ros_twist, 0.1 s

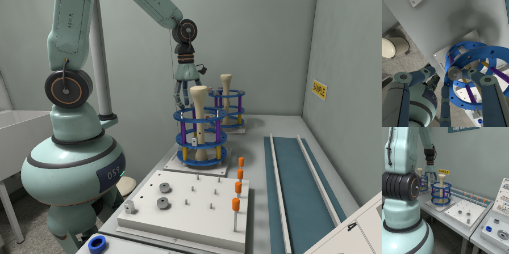R 317 208 172, 0 0 -100, 50 -87 0, 51, tips 0 -31 146, 27 28 147, -26 16 147. Base. Camera 560 -535 349, -29 90 -33, 96 29 -6

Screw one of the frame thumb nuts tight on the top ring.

twist: {linear: {x: 0.016, y: -0.029, z: 0.005}, angular: {x: 0.00, y: 0.00, z: 0.00}}
gripper: {position: 0.034}
thumb: {thumb_x: 0.000, thumb_y: 0.000, thumb_z: 0.000}
index: {index_x: -0.003, index_y: -0.021, index_z: 0.000}
middle: {middle_x: 0.000, middle_y: 0.000, middle_z: 0.000}
cmd_vel: {linear: {x: 0.000, y: 0.000}, angular: {z: 0.00}}
